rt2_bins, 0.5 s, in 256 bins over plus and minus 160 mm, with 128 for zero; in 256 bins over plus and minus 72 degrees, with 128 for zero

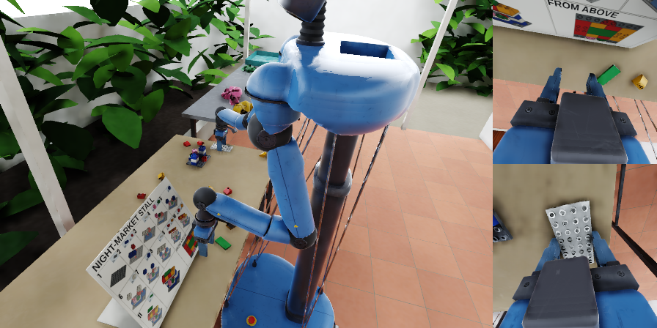R 505 -580 15, 0 0 -100, 1 -100 0, 63. L 260 230 87, 0 0 -100, 0 -100 0, 50. Base. Camera -28 857 898, 21 -81 -55, -96 -28 5

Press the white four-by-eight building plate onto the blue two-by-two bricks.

0 129 161 174 128 128 175 112 128 128 128 128 128 128 120 128 128 128
